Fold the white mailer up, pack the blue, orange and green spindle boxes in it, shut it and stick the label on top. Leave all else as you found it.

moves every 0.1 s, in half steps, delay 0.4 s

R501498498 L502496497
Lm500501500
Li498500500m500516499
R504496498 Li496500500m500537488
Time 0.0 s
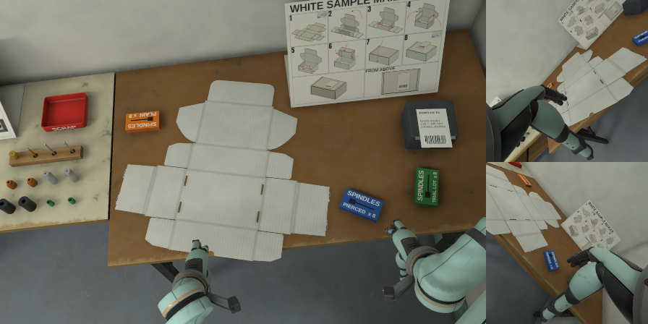C564 R555738308500600500487500599081t513490603i518589604m503590605e622675320 L458740302500600500513500401081t513510603i518411604m503411605e441731216

L503496500i496500500m501546468
Li497500500m502534463
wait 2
Lm500501494
hold
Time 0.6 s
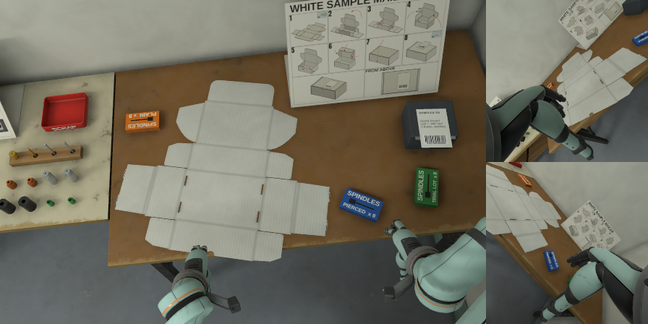C564 R555738308500600500487500599081t513490603i518589604m503590605e622675320 L458740302500600500513500401064t513510603i514411604m504456583e441730216

Rm500499500
Ri498500500m500484499
Ri496500500m500463488
Ri496500500m501454468
Ri497500500m502466463
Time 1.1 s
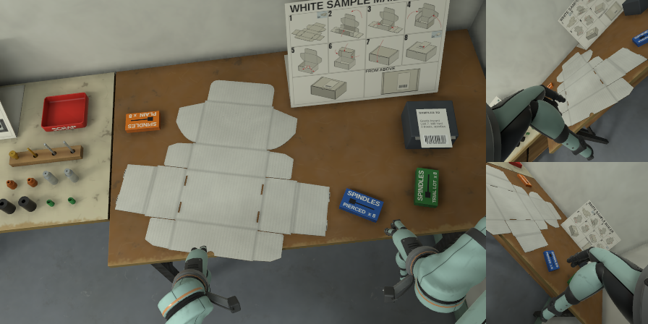C564 R555738308500600500487500599081t513490603i518589604m503590605e622675320 L458740302500600500513500401061t513511603i513411604m505464563e441730216

hold
hold
Rm500499494
hold
R502498497
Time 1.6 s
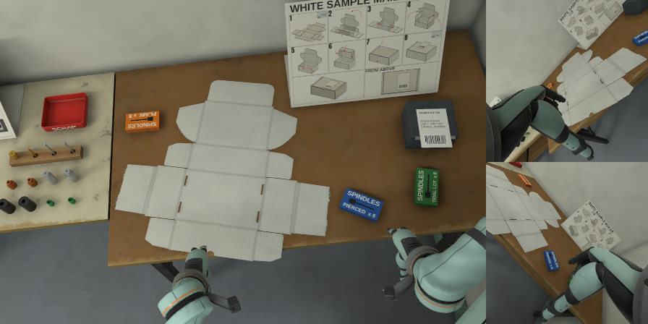C564 R555738308500600500487500599062t513490603i513589604m505539572e622675320 L458740302500600500513500401061t513511603i513411604m505464563e441730216

R502502494494502501500
R500508490488504504500e503512507
R499516484479506505500e504514508
R496520478469508505500e506522512
R494524471461512507500e510530517
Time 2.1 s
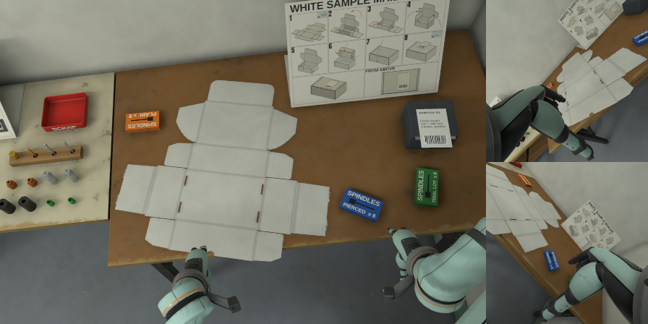C564 R555738308500600499487501599061t513489603i513589604m505537563e622675320 L458740302500600500513500401061t513511603i513411604m505464563e441730216

R491526461453516511500e512536518
R485522455445520512500e513542519
R480514449434526514500e513548519
R473504444424534517500e520552519
R465490446417540520500e525560520
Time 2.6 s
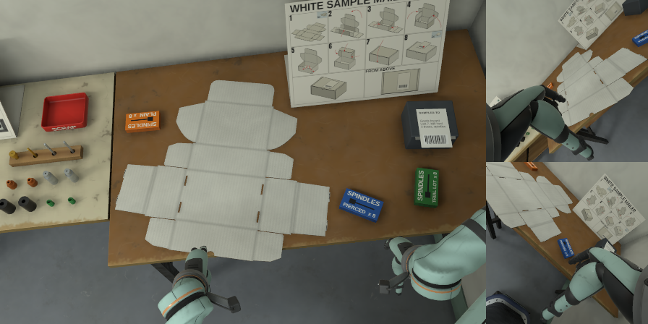C564 R553744301494596472495528596061t513489603i513589604m505537563e623680323 L458740302500600500513500401061t513511603i513411604m505464563e441731216

R454474455410550519500e522566518
R445456471401558518500e526572516
R438440498395566516500e528576513
R434432531389576514500e533582509
R436434572383582510500e534586504
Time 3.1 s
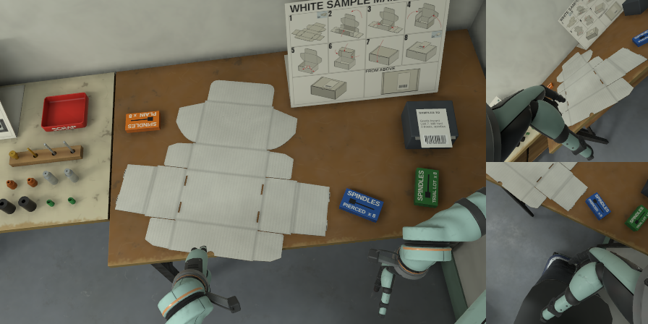C564 R544745286465555424511583554061t513489603i513589604m505537563e627693328 L458740302500600500513500401061t513511603i513411604m505464563e441731216

R446446617377586503500e536588498
R462472657374590498500e537590492
R483510689369594495500e539592486
R510552706367594491500e538590481
R541584708372594490500e536580477
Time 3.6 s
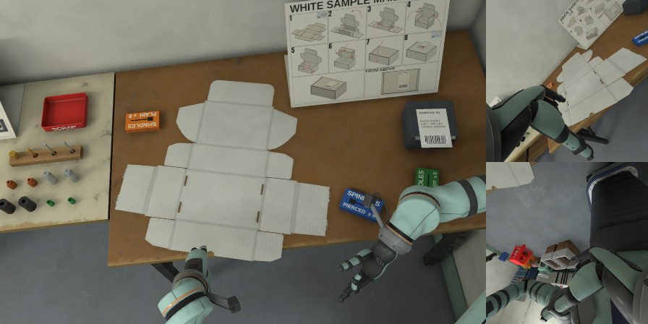C564 R524726295414476456502586449061t513489603i513589604m505537563e635713331 L458740302500600500513500401061t513511603i513411604m505464563e441731216

R572594706388594492500
R599582696408590491500e531546480
R619568678422586489500e526528484
R632562646430576485500e524518487
R639562611433564484500e524516487
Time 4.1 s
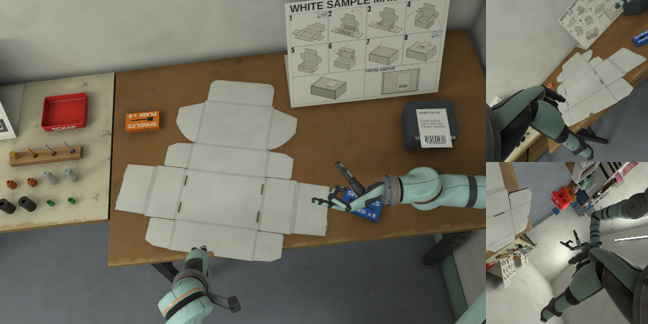C564 R526738353423499564436493423061t513489603i513589604m505537563e645734327 L458740302500600500513500401061t513511603i513411604m505464563e441730216

R506492495500500500500 B500500500
hold
hold
hold
L504494498
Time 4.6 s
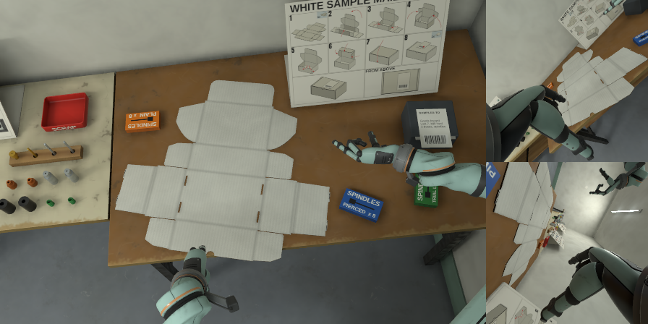C564 R543751382458536583410473466061t513489603i513589604m505537563e650740324 L457740302501600500513500401061t513511603i513411604m505464563e441730216

R506496499502500501500t500504501i500496501 L518500506502506501500t500496501i500504501
Rt500508501i500491500 L549512528502520501500t500492501i500509500
Rt500511496i500487493 L578522546502532504500t500489496i500513493
Rt500513490i500486487 L586526551504536505500t500487490i500514487
Rt500512487i500490488 L588526553503536502500t500488487i500510488e491480565
Rt500510490i500496494 L589526554504538501500t500490490i500504494e493478569
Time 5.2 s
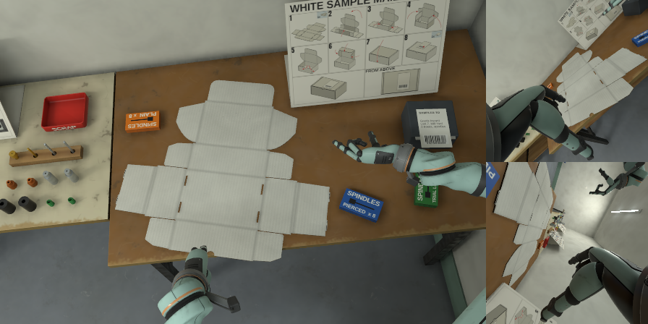C564 R543751382458536583410473466059t513490604i513588604m505537563e650739325 L458740302500600500511500401059t513510604i513412604m505464563e440730217

Rt500504495i500497498 L588526553504538501500t500496495i500503498e498474575
Rt500503498i500497499 L586524551504536501500t500497498i500503499e502496583
Rt500503499i500499499 L586524551506536502500t500497499i500501499e510538593
Rt500506499i500496499m500500498 L588526553504538501500t500494499i500504499m500500498e520568600
R503496500t500501500i500499500m500500499 L589526554504538501500t500499500i500501500m500500499e531576601
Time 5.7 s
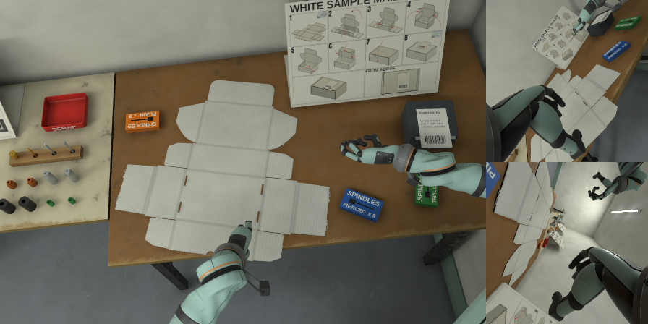C564 R543751382458536583410473466030t513510593i513568592m505537563e650739324 L480749317497600502478502402030t513490593i513432592m505464563e438723233

Rt500499500 L591526555506536502500t500501500
Rm500500501 L589528554503536502500m500500501
L588526553503538502500
L588526553506538502500
L588528553506536502500
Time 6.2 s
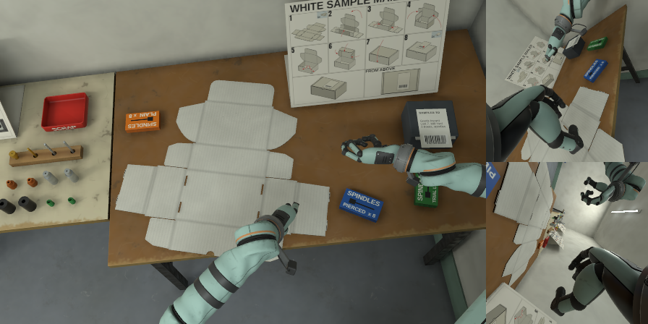C564 R543751382458536583410473466023t513515590i513564591m505537562e650739324 L502757331496600506447503416023t513485590i513436591m505464562e441731259

L588528553503536502500e575540568
L588526553503538502500e581534565
L588526553505536503500
L588528553505536503500
L576522542504532501500
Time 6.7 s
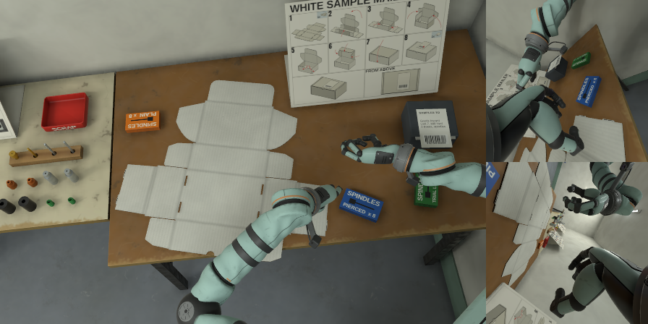C564 R543750382458536583410473466025t513513590i513565591m505537562e650739325 L525765347497599510421504439025t513487590i513435591m505464562e457744282

L542510520504516501500
L515500506
hold
hold
hold
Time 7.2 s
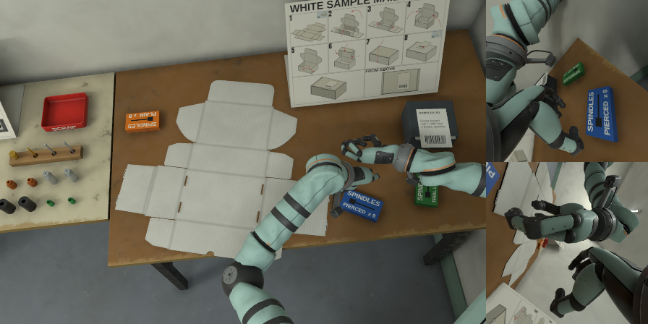C564 R543751382458536583410473466025t513513590i513565591m505537562e650739324 L546773361498599513405502469025t513487590i513435591m505464562e478749298

hold
L506496499
L507494497
hold
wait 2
Le494488505
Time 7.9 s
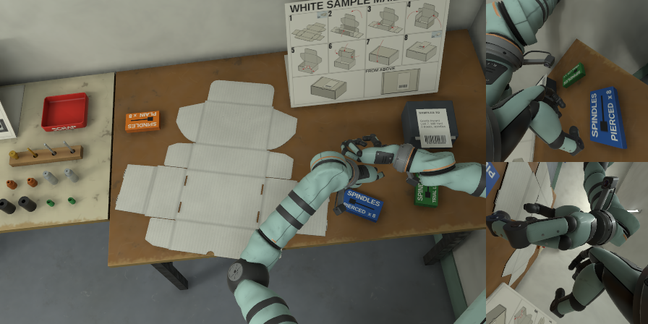C564 R543751382458536583410473466025t513513590i513565591m505537562e650739324 L548774362499599514405503470025t513487590i513435591m505464562e480750299

Le481464509
Le477446511
L504496501e477440511
Le483442510
hold
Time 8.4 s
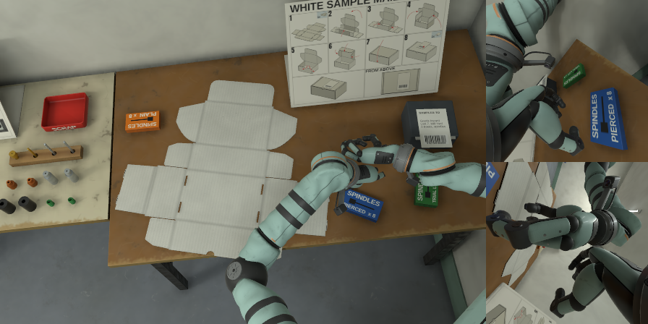C564 R543750382458536583410473466025t513513590i513565591m505537562e650739325 L548774362498599514405503470025t513487590i513435591m505464562e479748299

L504496498
hold
hold
hold
B500504499
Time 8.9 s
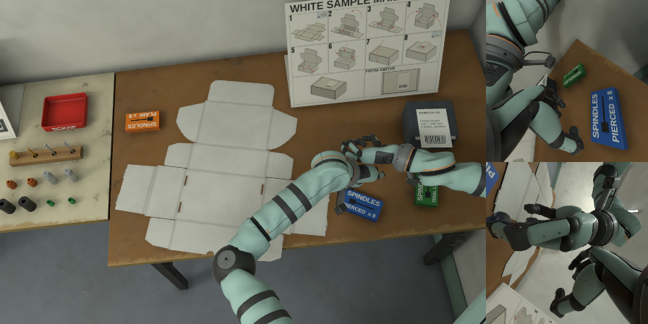C564 R543751382458536583410473466025t513513590i513565591m505537562e650739324 L548773362498599514405503470025t513487590i513435591m505464562e474735302

B501512497
B502520494
B502527492
B502534491
B503541489
B504547487
B504552485
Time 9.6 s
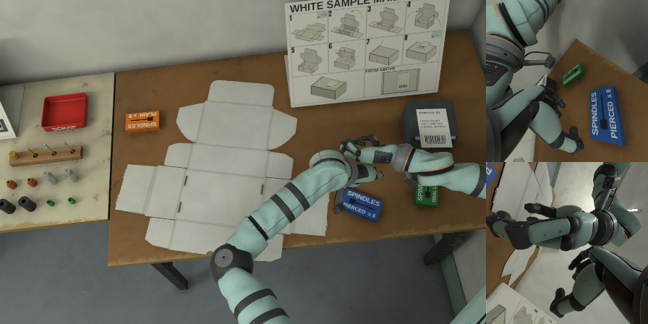C564 R541750382458536584410472467025t513513590i513565591m505537562e646739324 L546773362498599514404502471025t513487590i513435591m505464562e470735302

B505557484
B505561483
B506565481
B506568480
B506569481
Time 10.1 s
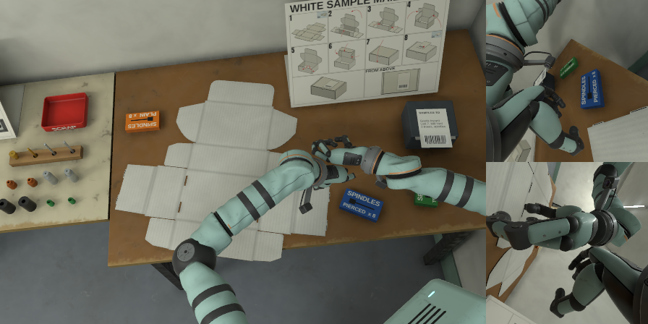C564 R524750382462536586408473471025t513513590i513565591m505537562e627739319 L528773362499599514403502476025t513487590i513435591m505464562e450735306

B506569481
B506569480
B506569480
B506567481
B505563482
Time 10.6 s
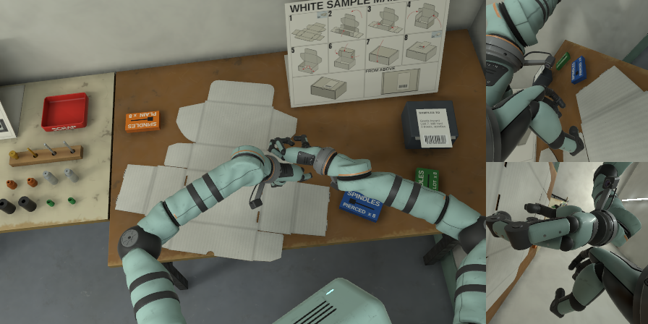C564 R499751385469536588406473478025t513513590i513565591m505537562e597739314 L502773364500599514402503483025t513487590i513435591m505464562e419735314

B505559483
B505556484
B504551486
B503545487
B503538489
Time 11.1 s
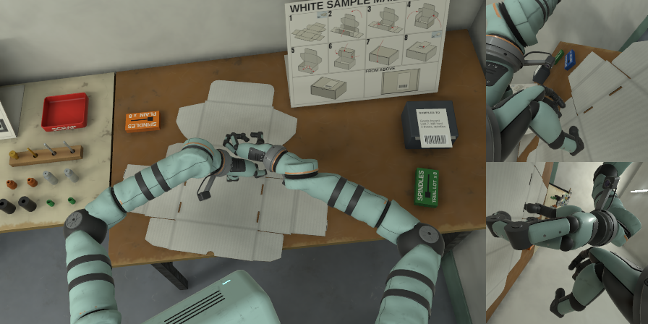C564 R473751389475536590405473485025t513513590i513565591m505537562e566739312 L474774369501599514401503490025t513487590i513435591m505464562e389735324

B503532491
B502525493
B501517495
B501509497
hold
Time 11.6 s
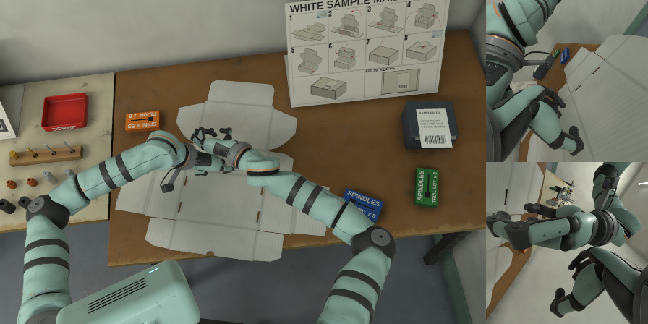C564 R455751394480536591404473490025t513513590i513565591m505537562e544739311 L455773373502599514400503495025t513487590i513435591m505464562e368735333

hold
hold
hold
hold
hold
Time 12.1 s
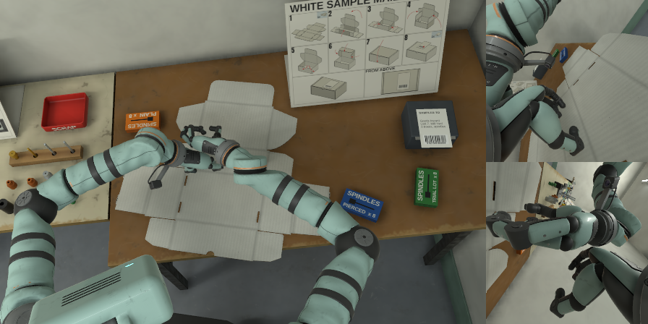C564 R450751395482536592404473492025t513513590i513565591m505537562e537739311 L450773375502599514400503497025t513487590i513435591m505464562e361735337

Re494514498
Re491526496
Re489530495
Re489524495
hold
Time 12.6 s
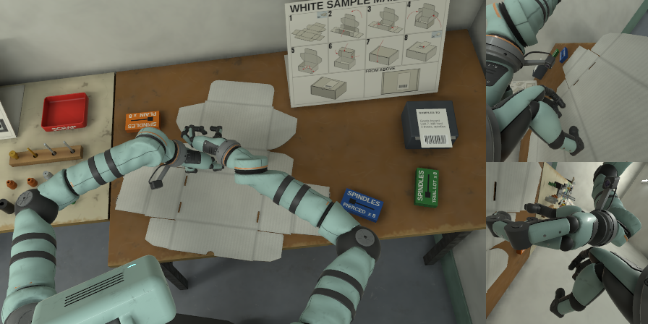C564 R450751395482536592404473492025t513513590i513565591m505537562e537739311 L450773374502599514400503497025t513487590i513435591m505464562e361735336

hold
hold
R516508494489504502500 L500534503
R535520493479506502500 L503568507500502500500
R540522492476506503500 L503572507
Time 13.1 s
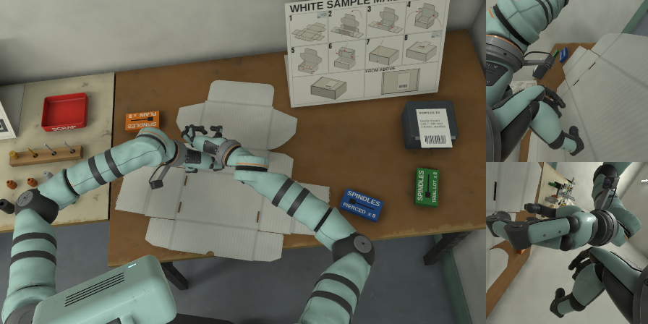C564 R450750395482536592404473491025t513513590i513565591m505537562e535746310 L450773375502599514400503497025t513487590i513435591m505464562e361735336

R540522492474508501500 L501562506
R539522491474508501500 L500544500
R537522492473506503500 L500528497
R539522493473506503500 L500522497
R539522493474508501500 L500520497
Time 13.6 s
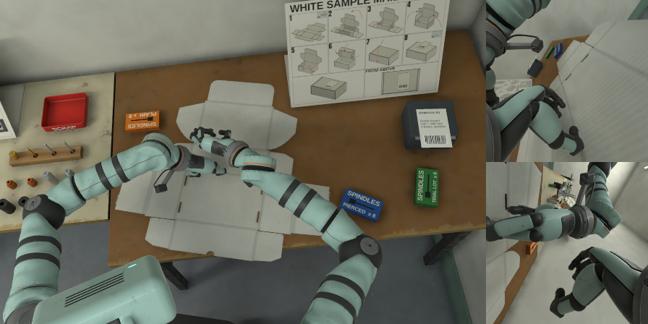C564 R456755394484547587404471499025t513513590i513565591m505537562e539744308 L450785376502599513400503498025t513487590i513435591m505464562e363742335

R539524493474508501500
R540526496473506503500 L500520500i500500501
R540526499473506503500 Lt502501501
R540524499476508503500
R540524496474508501500
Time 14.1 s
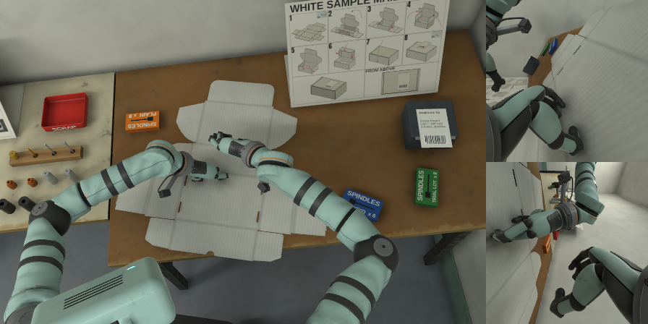C564 R467762392489567574405470513025t513513590i513565591m505537562e546737306 L450792376502599514400503498025t512486590i513435591m505464562e365746334

R540526496473506503500
R541526497474506501500 Lt502502501
R541524497474508501500 Li499499502
R541524497474508501500 Lt503502501
R541526497474506501500
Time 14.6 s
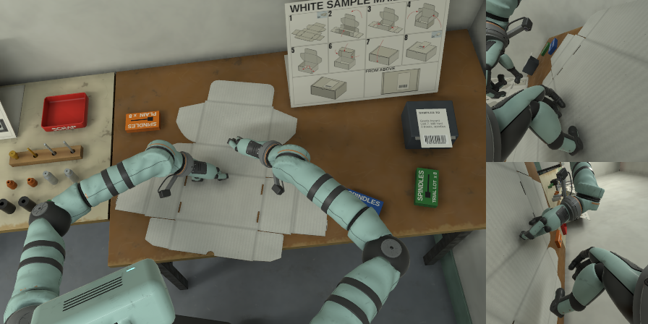C564 R478770390492582556408473527025t513513590i513565591m505537562e549732305 L450792376502599514400502498024t512486590i513435591m505464562e365746334

R540526496475506504500
R538524498475508504500 Lt503501501
R540526499474508501500
R541526497474508501500 Li499498502
R541526497474508501500
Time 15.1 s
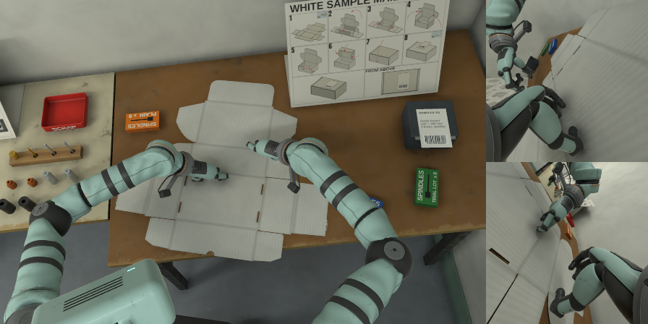C564 R490779388493593535410479538025t513513590i513565591m505537562e550733304 L450792376502599514400502498025t512487590i513435591m505464562e365746334

R537524497476506503500 L500520500500500500500t503502502
R523514499484504501500 Lt504502502
Li499497503
hold
hold
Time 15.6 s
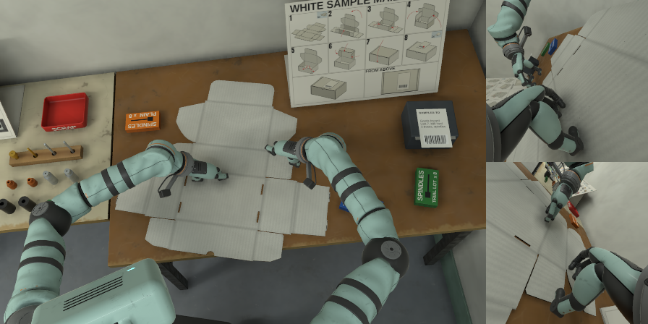C564 R501786387491599512414487549025t513513590i513565591m505537562e548734305 L450792376502599514400502498025t512487590i513435591m505464562e365746334

L498522499
Li499496502
hold
hold
R497514500 L498520499i499496502
R494528498
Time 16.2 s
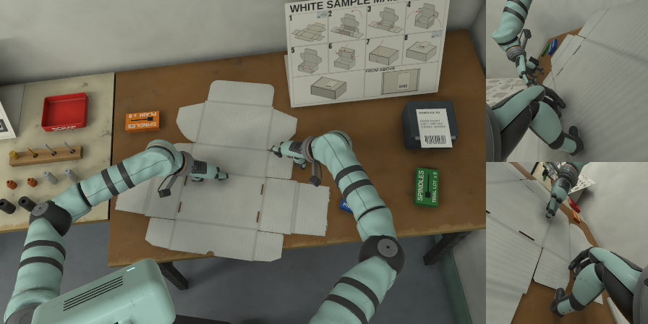C564 R504788386491599505415490551025t513513590i513565591m505537562e547735305 L451792376502599514400503499025t513487590i513435591m505464562e365746334

R486520500 L500518500t504502502i499496502
R479506502 Li499495502
R483498503
R489500502502500501500
R492498501506500512500t502503499
R493494500513500524500t502504499
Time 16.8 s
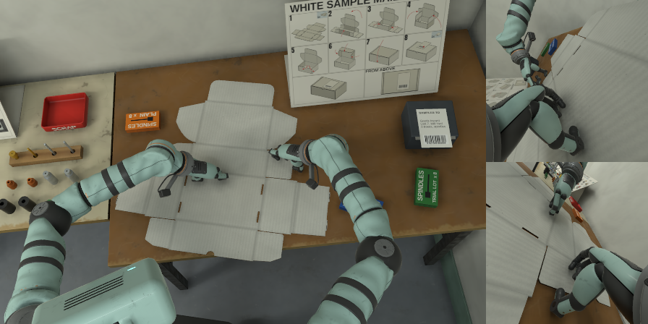C564 R502792386491599505415490551026t513512591i513565591m505537562e546737306 L451792376502599514400502499025t513487590i513435591m505464562e365746334

R496494499517500527500
R496492499517500527500t503505498
R493492500516500529500t503506498
R493492500516500529500 Lt503501502
R492492501512500518500t504506497 Li499495502
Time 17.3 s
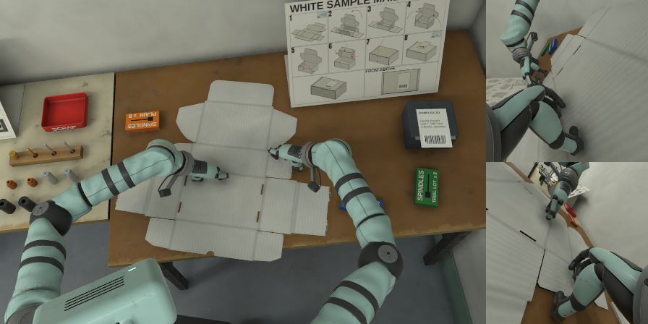C564 R501791386481597512417477550028t512510592i513565591m505537562e547740304 L451792376502599514400502499025t514487590i513435591m505464562e365746334

R489492502t505506497
R487486501t505506497e502492504 Lt502500502
R487482501
R489488502t504503499
R490496500499500502500t504501500
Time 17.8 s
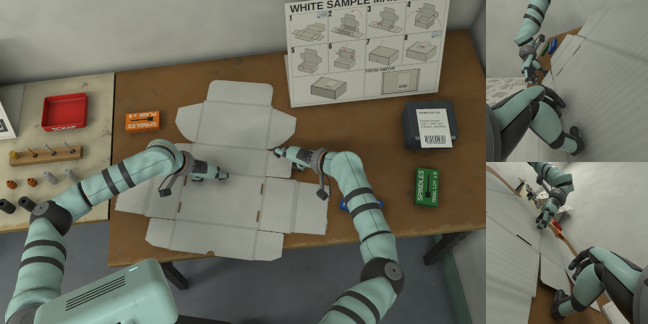C564 R501789387462589524423455545025t513513590i513565591m505537562e549749297 L451792377502599514400502498026t514488591i513434591m505464562e365746334

hold
Rt503500500 Lt501499502
Rt503500500 Li499496502
R490496500503500507500t503499500
R488484499509500519500
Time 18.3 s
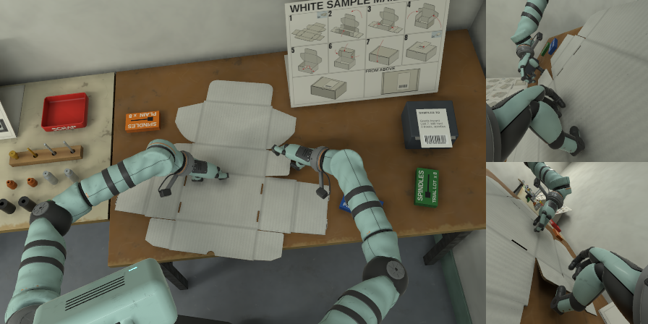C564 R501786387462589524423455545022t514516589i513565591m505537562e550747298 L451792377502599514400502498026t514488591i513434591m505464562e365746334

R487476501514502525500t503500500e489542485
R486474500516502526500t504500500e483548483 Lt502499502
R486478500515500523500e479544488
R486480500510500520500t503499501e479534492
R487480501508500516500e482526494 Lt502499502
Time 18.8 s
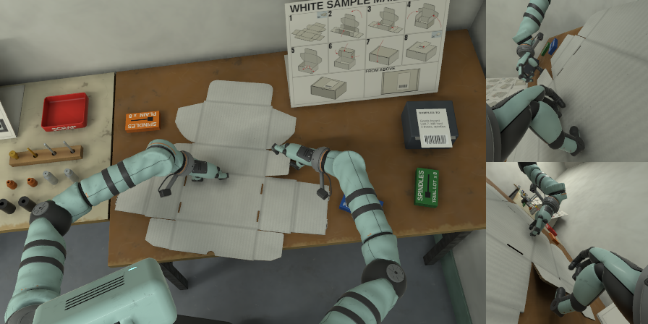C564 R500783387454584528427447543024t513514590i513565591m505537562e549749297 L451792376502599514400502498026t514487590i513434591m505464562e365746334

R487482501506500512500t500500501e484520498 Li499497502
R497486500500502503500t499500500e493508500
R516488499494502488500t499500500e510486503
R527506497488500479500t498500500 L500520497i500498502
R531538498484500474500 Lt503499502
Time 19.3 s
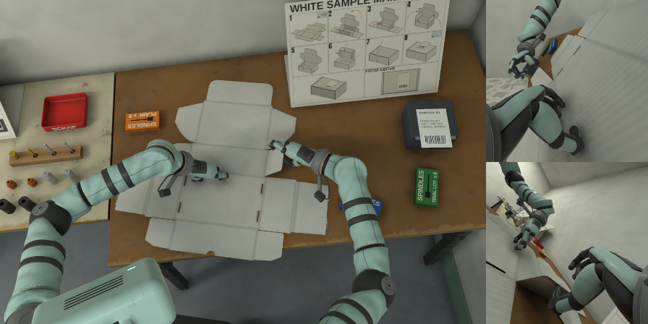C564 R496777387439571536439429536025t516513591i513565591m505537562e545760293 L450792376502599514400502498026t514487590i513433592m505464562e365746334

R527556500484500474500t498500500
R514556500486500475500
R500542500488500482500
R489518502494500491500 Li500499502
R480504503
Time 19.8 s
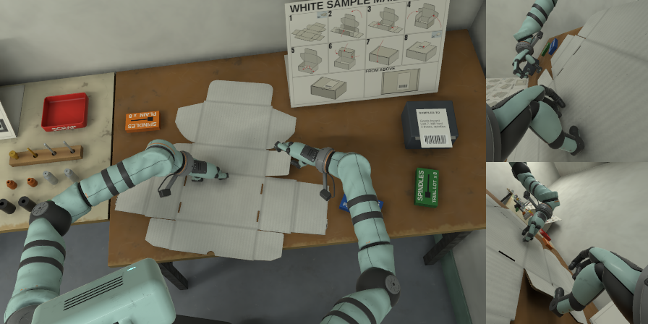C564 R502782386452583529429444543025t514513591i513565591m505537562e547756294 L451792376502599514400503498026t514487590i513434592m505464562e365746334

R475500504
R475496504
R480492503
R483478503498500496500
R479460505495500489500 Lt504498501i500499501
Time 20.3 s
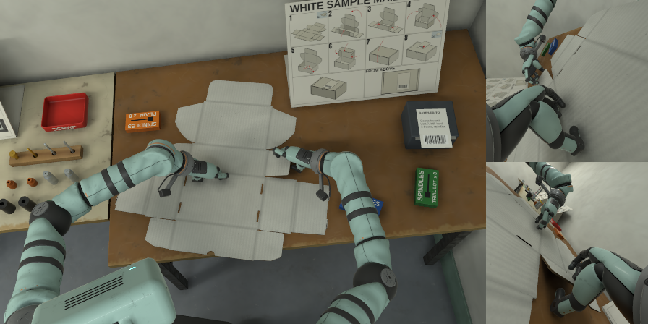C564 R500789386461589524424455546025t513513591i513565591m505537562e546754296 L451792376502599514400503498026t514487591i513434592m505464562e365746334

R469454505496500488500
R459458505500500490500e502464521
R452468505504498491500t500500499
R448480507505496489500 Li500500502
R445492508503496490500
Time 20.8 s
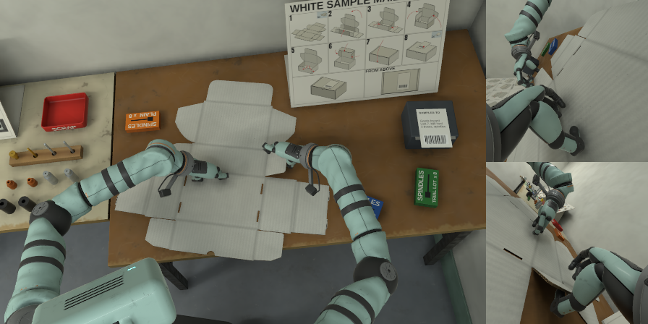C564 R494783388466591522421460547025t513513591i513565591m505537562e546751299 L451792377502599514400502498026t514487590i513434591m505464562e365746334

R444504509501498491500t501501499
R448518507501498491500
R453528508500498490500t501501500
R461534507495498489500 Li500500501
R472534505493500485500t501500500
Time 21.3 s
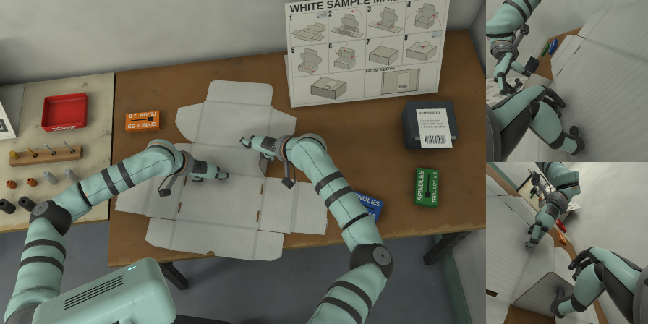C564 R481778389475594524417466544026t513513590i513565591m505537562e544745304 L451792377502599514400502498026t514487590i513434591m505464562e365746334

R483528503493500485500t502500500 Li500501501
R492514501494500491500t501500500
R507492497500500503500t501500500
R526460494510500517500
R545446492513502524500
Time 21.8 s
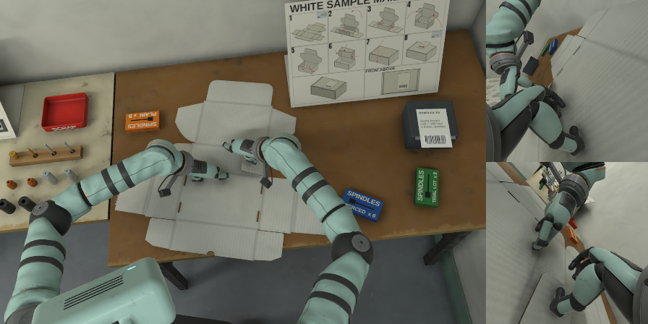C564 R470787391485597520413477544025t514514590i513565591m505537562e534745311 L451792377502599514400502499026t514487590i513434591m505464562e365746334

R556448491508502520500t499500500
R561454490501502513500t498500500
R561462490494502505500 Li500502501
R549470483491498496500
R530478475488492482500e519458501
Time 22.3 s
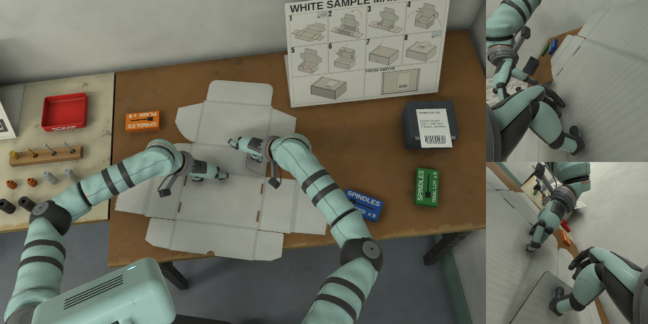C564 R476779390476594525416467543025t515514590i513565591m505537562e539745308 L451792377502599514400502498026t514487590i513434591m505464562e365746334

R516484470486488475500e511450508 Lt504497501
R513486468485486472500
R510490475489488477500
R507494490
hold
